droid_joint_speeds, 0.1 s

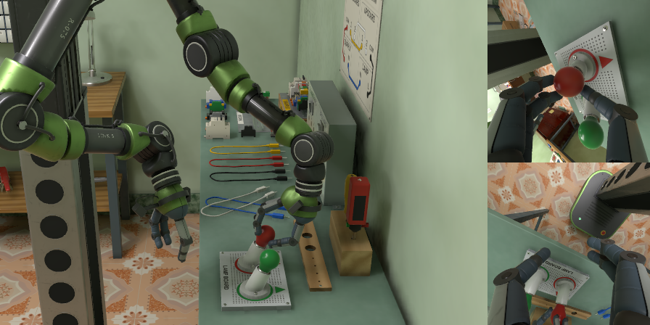R joints -43 -49 120 -40 -81 -72, 160 -245 115, 0 0 -100, -57 82 0, 56, tips 0 -37 145, 12 36 146, -12 36 147. L joints -45 33 37 12 -65 -165, 371 -172 100, -64 13 -76, 64 -45 -61, 30, tips 0 25 144, 12 -28 147, -12 -15 144. Torso joints 816. Base. Camera 240 -1514 906, 5 91 -42, 100 -5 1

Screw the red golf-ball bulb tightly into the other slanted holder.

[0.00, 0.00, 0.00, 0.00, 0.00, 0.00, 0.55, 0.000, 0.000, 0.000, 0.000, 0.000, 0.000, 0.000, 0.000, 0.000, 0.00, 0.00, 0.00, 0.00, 0.00, 0.00, 0.87, 0.000, 0.055, 0.015, 0.000, -0.075, 0.020, 0.000, -0.020, 0.005, 0.000, 0.000, 0.000, 0.00]
